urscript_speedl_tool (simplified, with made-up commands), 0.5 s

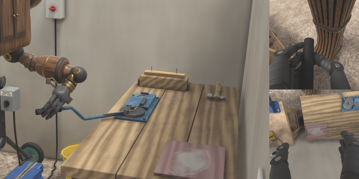R 68 92 1465, 0 100 0, 23 0 97, 126, tips 0 -75 145, 23 74 147, 0 74 147, -23 74 147. L -365 657 1722, -57 63 -52, -42 32 85, 4, tips 0 2 141, 23 -33 149, 0 -20 149, -23 0 143. Camera 728, 1 30 96, 100 -4 0

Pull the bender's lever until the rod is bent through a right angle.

right: speedl(in_tool([0.004, 0.000, -0.002, 0.00, 0.00, 0.00]), a=5)
right: rq_move(0)
right: set_thumb([0.000, 0.000, 0.000])
right: set_index([0.000, 0.000, 0.000])
right: set_middle([0.000, 0.000, 0.000])
right: set_ring([0.000, 0.000, 0.000])
left: speedl(in_tool([0.033, 0.221, -0.073, -0.41, 0.13, 0.34]), a=5)
left: rq_move(255)
left: set_thumb([0.000, 0.000, 0.000])
left: set_index([0.000, 0.000, 0.000])
left: set_middle([0.000, 0.000, 0.000])
left: set_ring([0.000, 0.000, 0.000])
